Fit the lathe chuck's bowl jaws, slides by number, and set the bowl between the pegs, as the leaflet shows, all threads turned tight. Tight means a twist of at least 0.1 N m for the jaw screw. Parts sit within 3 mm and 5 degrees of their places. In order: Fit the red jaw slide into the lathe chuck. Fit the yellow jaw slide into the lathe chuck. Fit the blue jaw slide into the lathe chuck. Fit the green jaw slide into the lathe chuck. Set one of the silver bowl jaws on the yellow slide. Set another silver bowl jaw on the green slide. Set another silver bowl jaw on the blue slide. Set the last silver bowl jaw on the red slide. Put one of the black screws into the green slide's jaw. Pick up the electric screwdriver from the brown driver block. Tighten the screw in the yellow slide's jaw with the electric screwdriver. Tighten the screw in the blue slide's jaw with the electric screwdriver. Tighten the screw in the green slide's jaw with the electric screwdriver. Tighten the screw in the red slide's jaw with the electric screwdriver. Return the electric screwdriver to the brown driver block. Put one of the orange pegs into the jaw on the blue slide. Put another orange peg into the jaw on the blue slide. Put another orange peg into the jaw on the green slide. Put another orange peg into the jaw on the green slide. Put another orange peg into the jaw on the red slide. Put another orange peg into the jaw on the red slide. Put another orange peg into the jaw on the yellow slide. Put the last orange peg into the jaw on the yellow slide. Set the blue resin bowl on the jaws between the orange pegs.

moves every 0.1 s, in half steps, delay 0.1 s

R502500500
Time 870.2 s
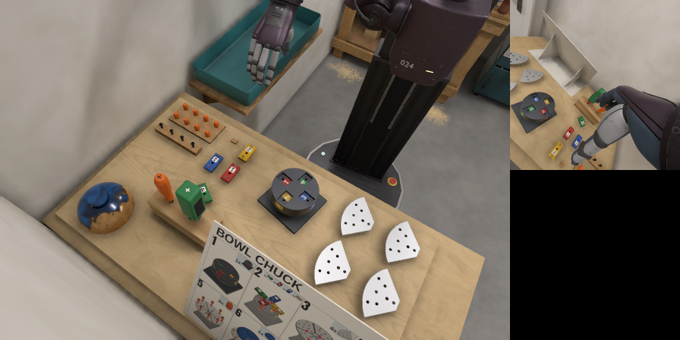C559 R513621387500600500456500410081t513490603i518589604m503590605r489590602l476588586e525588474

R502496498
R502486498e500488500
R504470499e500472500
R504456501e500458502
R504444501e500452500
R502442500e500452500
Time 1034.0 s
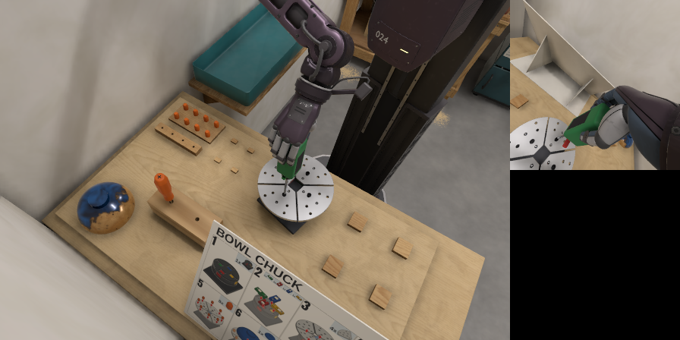C559 R522638345500600500444500417036t513515604i518564605m504564606r490564602l477559592e497579419

R504512501
R504514501
R504516501
R502514500
hold
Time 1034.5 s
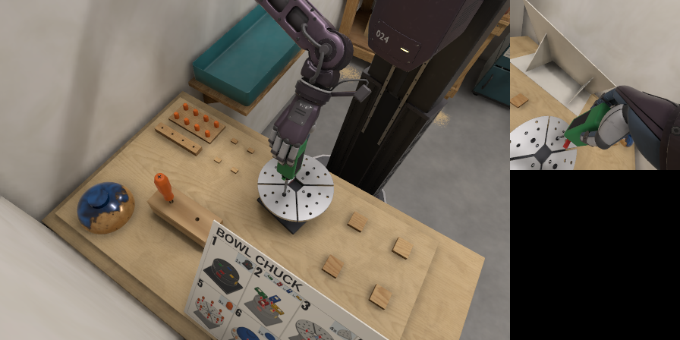C559 R523640346500600499443499418036t513515604i518563605m504563605r490564602l477559592e496580419

hold
R500512498502502500500
hold
hold
R500514500
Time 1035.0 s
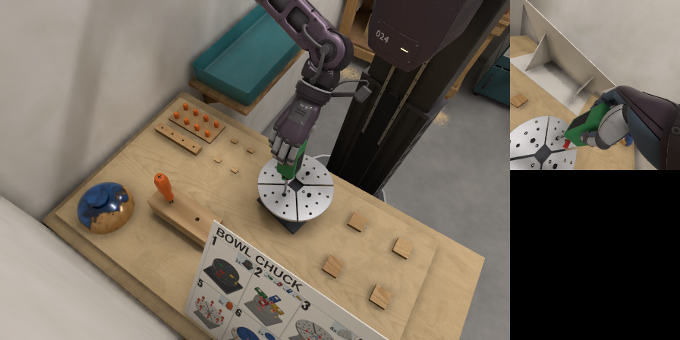C559 R523640346500600499443499418036t513515604i518563605m504563605r490564602l477559592e497580418

hold
hold
R502512498502502498500
R502512498
R502514498
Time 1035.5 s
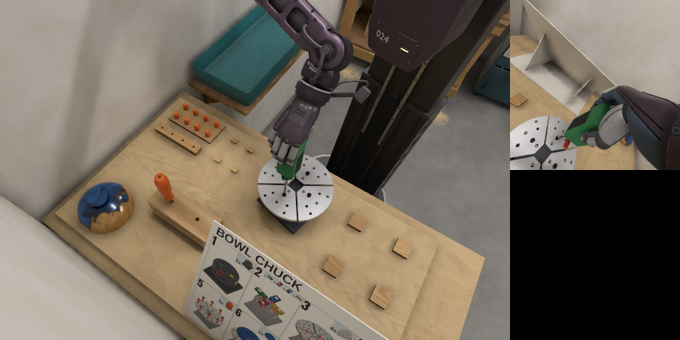C559 R523640346500600499442500418036t512515604i518563605m504563605r490564602l477559592e496581418

hold
hold
R502512500500502500500
hold
R500514498
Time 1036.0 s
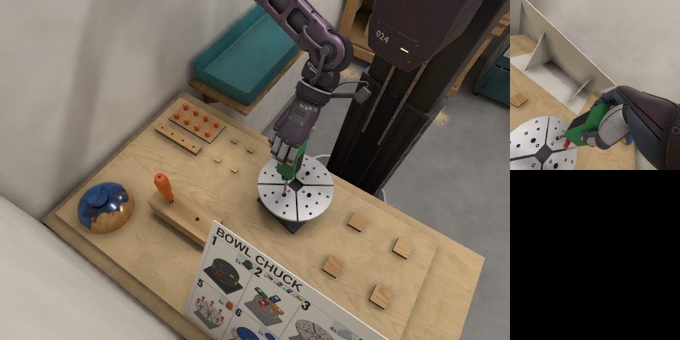C559 R523640346500600499442500419036t513515604i518563605m504563605r490564602l477559592e497581418

hold
hold
Rt503533489i499483496m500488496r501496499
R502514500
R502514500502502500500
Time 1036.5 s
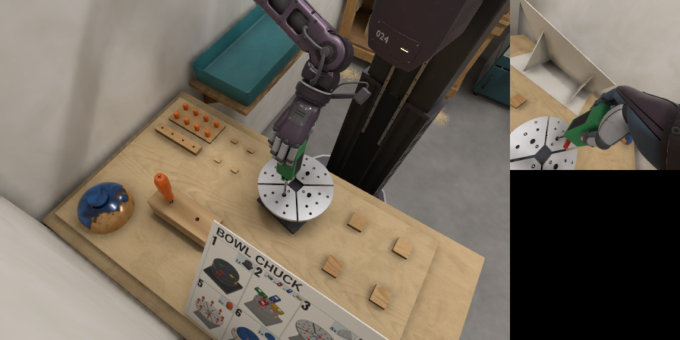C559 R523641346500600499441499419036t513515604i518563605m504563605r490564602l477559592e496581418

hold
hold
hold
hold
R502514498
